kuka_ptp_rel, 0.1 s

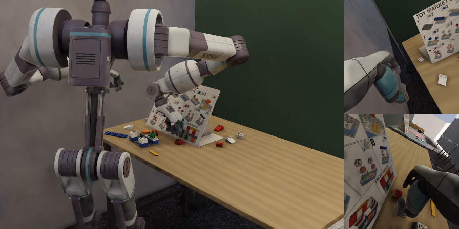R joints 94 43 -119 119 78 -96 -143, 418 -245 44, 10 -7 -99, -67 -74 -2, 24, tips 24 27 133, 25 88 135, 9 54 93. L joints 58 44 -45 101 64 -66 3, 704 164 172, -10 -7 -99, -77 63 3, 24, tips 24 -27 133, 25 -89 135, 9 -55 92. Torso joints 524. Base. Camera -1552 -538 826, 94 15 -32, 16 -99 0

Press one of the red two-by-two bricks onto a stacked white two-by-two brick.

R: PTP_REL {A1 0.00, A2 -0.05, A3 0.01, A4 -0.05, A5 0.04, A6 -0.02, A7 0.00}
R: GRIP(23.3)
L: PTP_REL {A1 -0.01, A2 0.00, A3 0.01, A4 -0.07, A5 0.05, A6 0.02, A7 -0.06}
L: GRIP(24.0)
